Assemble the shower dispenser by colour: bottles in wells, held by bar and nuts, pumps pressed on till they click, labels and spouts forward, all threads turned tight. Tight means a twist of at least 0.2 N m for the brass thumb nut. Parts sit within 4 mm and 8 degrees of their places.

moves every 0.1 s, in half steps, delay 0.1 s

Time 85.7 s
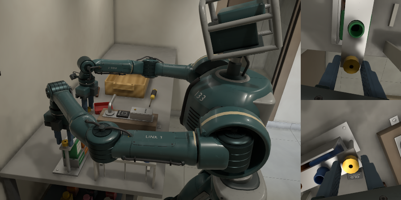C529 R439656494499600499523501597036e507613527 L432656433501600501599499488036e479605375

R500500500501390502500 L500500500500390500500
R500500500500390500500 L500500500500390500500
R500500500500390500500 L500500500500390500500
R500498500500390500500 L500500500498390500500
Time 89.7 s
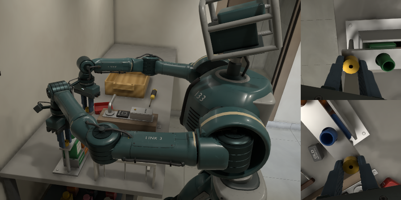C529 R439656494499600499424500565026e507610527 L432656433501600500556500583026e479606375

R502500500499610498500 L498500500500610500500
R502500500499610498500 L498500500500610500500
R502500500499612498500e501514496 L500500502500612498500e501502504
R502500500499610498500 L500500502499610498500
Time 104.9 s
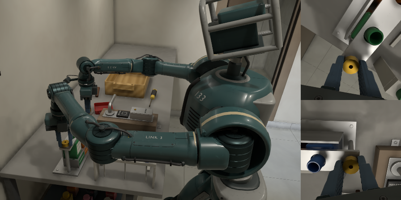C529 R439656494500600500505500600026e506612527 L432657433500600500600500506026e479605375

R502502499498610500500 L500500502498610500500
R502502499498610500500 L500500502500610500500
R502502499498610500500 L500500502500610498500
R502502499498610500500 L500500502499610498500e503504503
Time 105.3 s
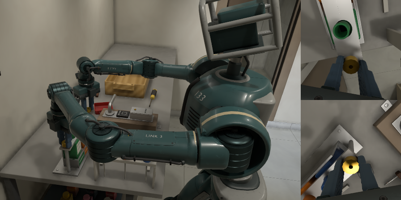C529 R439656494500600500570501572026e506613526 L432657433500600500579500439026e478605375

R502502499496612499500 L500500502498612500500
R502502499496610499500 L500500500500610500500
R502502499499610498500 L500500500498610500500
R502502500499610498500 L500500500498610500500
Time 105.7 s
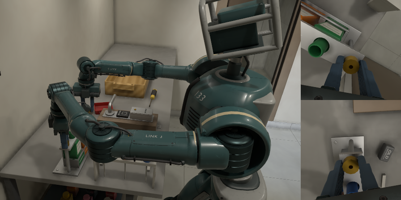C529 R439656494499600499599501487026e507616526 L432657433500600500498500400026e478604375

R502502500499610498500 L500500500499610498500
R502502500499604498500 L500500500498604500500
R502502500499564498500 L500500500498564500500
hold
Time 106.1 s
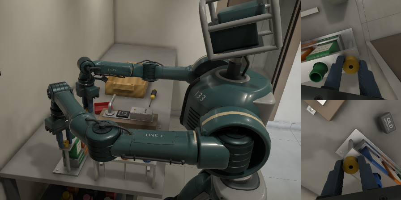C529 R439657494499600499571500429026e507617525 L432657434500600500438500422026e478604375

L500500500500504500500
hold
hold
R502502500500500498510 L500500500500500500510
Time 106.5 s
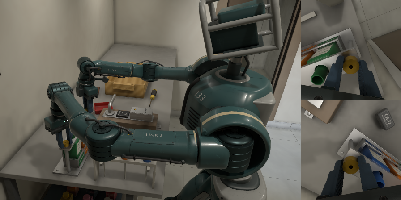C529 R439657494499600499568500426026e507617525 L432657434500600500434500425026e478604375

hold
R500500500498500500500
hold
R500500500500492500500 L500500500500492500500
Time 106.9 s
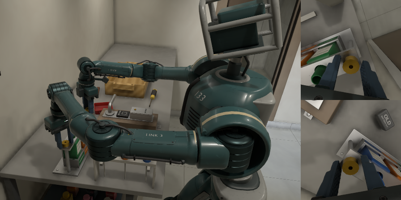C529 R439657494499600498567499426036e507617525 L432657434500600500434500425036e478604375

R500500500502454500500 L500500500500458500500
R498500500502412500500 L500500500500422500500
R500500500500394502500 L500502500500404500500
R500498500500390502500 L500502500500400500500
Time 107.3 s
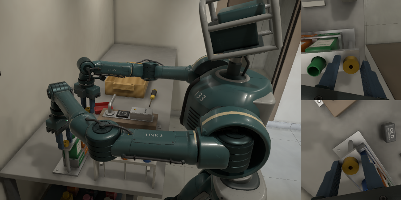C529 R439657494500600499592500462036e507616525 L432657434501600500468500405036e478604375

R500500500502390500500 L500500500500400500500
R498500500502390500500 L500498500500400500500
R500500500501392502500 L500500500500400500500
R500500500501390502500 L500500500502400500500
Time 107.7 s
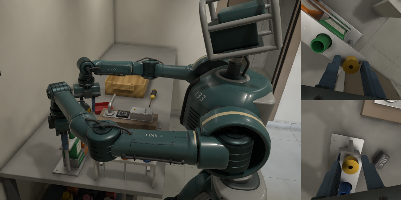C529 R439657494499600499587501550036e507614527 L432657433501600500549499413036e479604375

R500500500502388500500 L500500500502400500500
R500498500502390500500 L500500500500400500500
R500500500501392502500 L500500500500400500500
R500500500500390502500 L500500502500400500500e502510500
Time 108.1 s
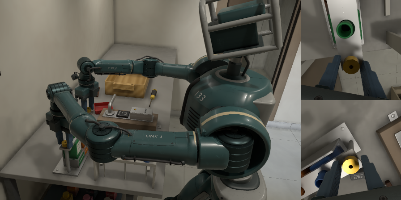C529 R439657494499600500532501595036e507612527 L432657433501600500592499461036e479605375

R500500500502388500500 L500500500500400500500
R498500500502390500500 L500502500500400500500
R498500500501388502500 L500500500500398500500
R500500500501390502500 L500500500500400500500
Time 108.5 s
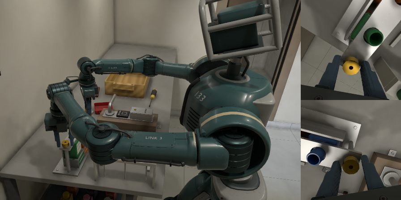C529 R439657494498600499443499582036e507611528 L432657434501600501590499543036e479606375

R500500500502390500500 L500500500500400502500
R500500500502390500500 L500500500500400502500
R500500500502390500500 L500500500500400500500
R500500500502390500500 L500500500502400500500
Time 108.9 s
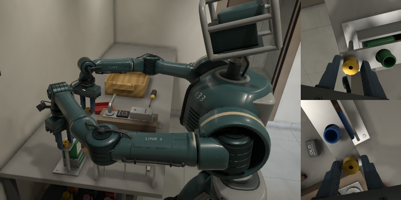C529 R439657494498600499403498525036e507610528 L432657433500600500546500589036e479607375

R500500500500388500500 L500500500502400500500
R500500500500388500500 L500500500500400500500
R500500500501390502500 L500500500500400500500
R500500500501390502500 L500500500500400500500
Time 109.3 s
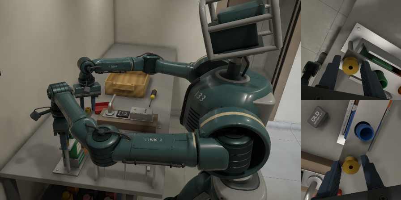C529 R439657494499600498416498445036e507608528 L432657434500600501473499596036e479608375

R500500500502390500500 L500500498500400500500
R500500500502392500500 L500500500500400500500e503512503
R500500500501390502500 L502500500500398500500
R500498500501396502500 L502500500500406500500
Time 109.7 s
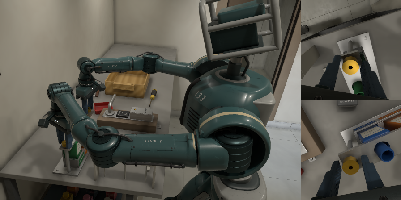C529 R439657494499600498482498402036e507607528 L432657433500600500415500552036e479609375

R502500500502434500500 L500500500500440500500
R500500500500476500500
hold
R500500500
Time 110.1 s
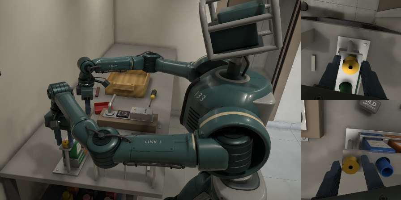C529 R439657494499600498522498403036e507607529 L432657433500600500402500519036e479610376

R502500500500502498465 L500500502500500500465
hold
R500500500500500500500 L500500500
hold
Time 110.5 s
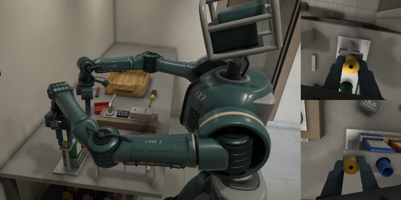C529 R439657494500600498522498402026e507607528 L432657434500600500402500519026e479610376

R500500500500508500500 L498500500500506500500
R500500500500544500500 L498500500500536500500
R500500500498584500500 L498500500500570500500
R500500500499604498500 L498500500500586500500
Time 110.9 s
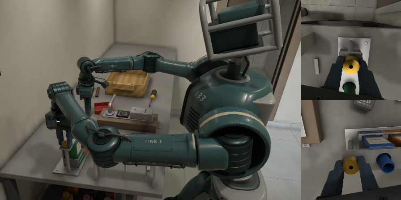C529 R439657494499600498499498400026e507607528 L432657434500600500407500536026e479610376

R500502500499606498500 L498500500500588500500
R500502500497608497500 L498500500500590500500
R500502500497608497500 L498500500498590500500
R500502500497608497500 L498500500498590500500
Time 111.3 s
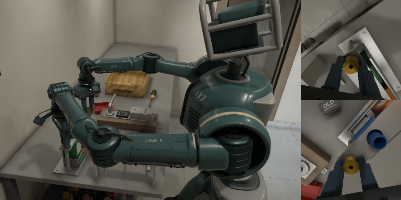C529 R439657494499600498421498438026e507608528 L432657433500600500456500590026e479609375

R500502500499606498500 L498500500498588500500
R500502500499608498500 L498500500498590500500
R500502500499608498500 L498500500498590500500
R500502500499608498500 L498500500498590500500
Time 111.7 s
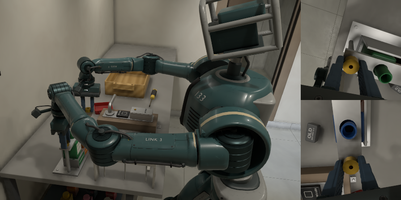C529 R439657494499600498400499503026e507609528 L432657433500600500511500599026e479608375

R502502500499608498500 L498500500498590500500
R502502500499608498500 L498500501498590500500
R502502500497606497500 L498500501498588500500
R502502500497608497500 L498500501500590500500
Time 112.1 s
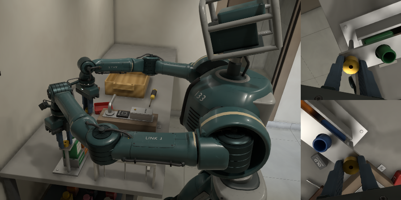C529 R439657494498600498440500580026e507610528 L432657433501600500575500566026e479606375

R502502500497608497500 L498500501500590500500
R502502500497608497500 L498500501500588500500
R502502499497608495500 L498500501500588500500
R502502499497608495500 L498500501500590500500
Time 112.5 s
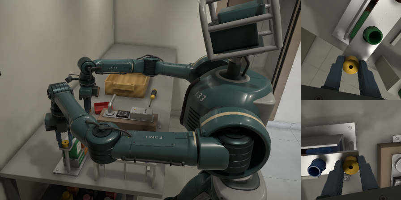C529 R439657494498600499507501600026e507611528 L432657433500600500599500515026e479606375

R502502499497606497500 L498500501498590500500
R502502499497608497500 L500500502498590500500
R502502499496606499500 L500500502500590500500
R502502499496608499500 L500500502500590500500
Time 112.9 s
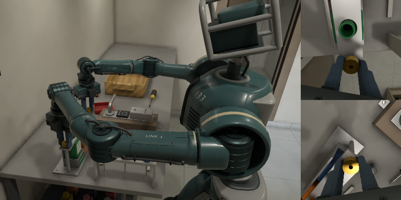C529 R439657494498600499576502565026e507612527 L432657433500600499587500451026e479605375

R502502499496608499500 L500500502500590500500
R502502499496608499500 L500502502498590500500
R500502498497602497500 L500502502498586500500
R500502498497576497500 L500500500498566500500
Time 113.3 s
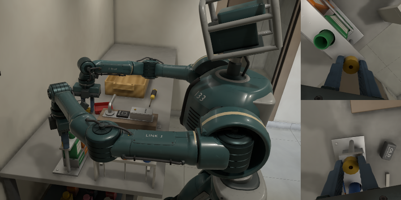C529 R439657494498600499600502490026e507614527 L432657433500600500538500408026e478604374

R500502498498548500500 L500500500500544500500
R500502498498536500500 L500500500498534500500
R500502498498534500500 L500500500498534500500
R500502498498532500500 L500500500498534500500
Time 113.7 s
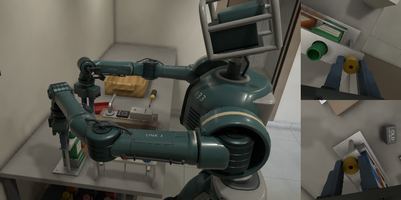C529 R439657494499600499589501455026e507615526 L432657433499600500506500400026e478604374

R500502498498532500500 L500500500500534500500
R500502498499534498500 L500500500500534498500
R500502500500534498500 L500500500500534498500
R502502500500522500500 L500500500498522500500
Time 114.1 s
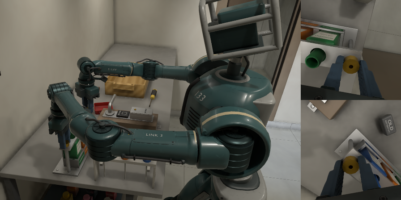C529 R439657494499600499575500433026e507616526 L432657433500600500479500402026e478604375

hold
hold
R502502500500500498510 L500502500500500500510
R502502500500500498509 L500502500500500500509
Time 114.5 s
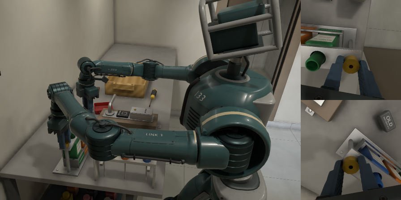C529 R439657494498600498572500431026e507616526 L432657434500600500476500403026e478603375

hold
hold
R498500500500494500500 L500498500500496500500
R498500500500460500500 L500498500500468500500e502510499
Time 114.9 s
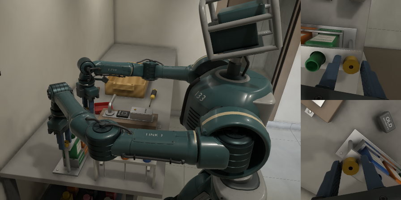C529 R439657494499600499573500432035e507616526 L432657434500600500477500403035e478603375

R500498500501424502500 L500500500500436500500
R500498500501408502500 L502502499500422500500
R500500500501404502500 L500500500500420502500
R500500500502404500500 L500500500500420502500
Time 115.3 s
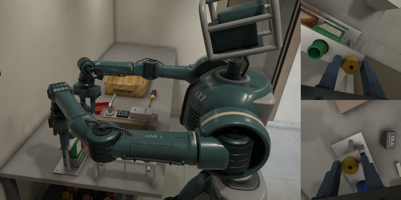C529 R439657494499600499598501479035e507615526 L432657433500600500522500402035e479605375

R500500500502402500500 L500500500502418500500
R500500500501404502500 L500500500502420500500
R500500502501404502500 L500500500500420500500
R500500502502402500500 L500500500500418500500
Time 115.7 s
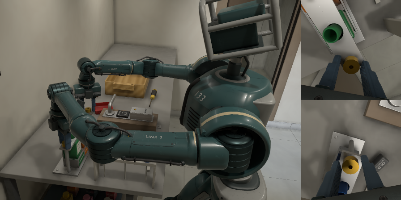C529 R439657494498600499582502557035e507613527 L432657433500600499578500438035e479605375

R500500500502404500500 L500500500502420500500
R499500498501404502500 L500500500502420500500
R500500500501404502500 L500500500500420500500
R500498500502404500500 L500502500500420500500
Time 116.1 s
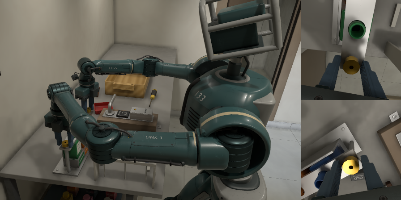C529 R439657494498600499524501597035e507612528 L432657433500600500600500493035e479606375

R500498500502410500500 L500502500500424502500
R500500498500442500500 L500500500500452502500
L500498500500484500500
hold
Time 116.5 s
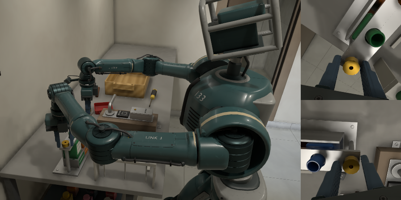C529 R439657494498600499481501598035e507611528 L432657433500600500596500529035e479606375

L500500500
R500496500 L500496500500500500507
R500480500 L500478500
R501460502500502502500 L501458496
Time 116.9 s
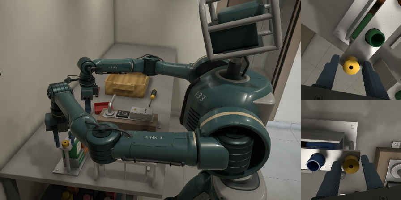C529 R439655494498600499481501598035e507610528 L432655433500600500596500530042e479605375

R516440510499506506500 L510448474506492501500
R535430518498512510500 L520448449511482505500
R555440529499520514500 L527466428515476506500
R569454539500526516500 L530486417517472506500
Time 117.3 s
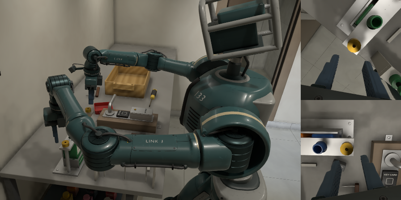C529 R444644497492600498487501599035e511607533 L435646426497600505593501538042e478603365

R576462544500528518500 L531498411519470508500
R576464542500526518500 L531496411518470510500
R576462542502528519500 L531496409516470510500
R578462545502528519500 L529496408514470509500
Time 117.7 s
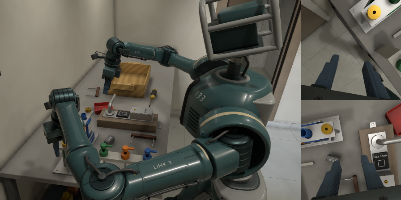C529 R462634507476597502510500599035e532604550 L442644404486598517580501560042e487607332

R576464544502526517500 L529496412514472511500
R571468541505526515500 L527496418514474511500
R552474531503520513500 L521496435510480509500
R534482520502512509500 L512496456507486506500
